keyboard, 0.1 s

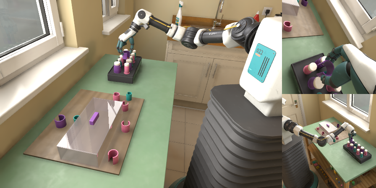R -71 436 1118, 0 100 0, -89 0 -45, 40, tips 15 18 124, 24 73 125, 6 73 125, -10 43 56, -22 41 51. Base. Camera 616, 3 55 83, 100 -5 0

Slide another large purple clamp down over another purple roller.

> d5 f4 w8 x15
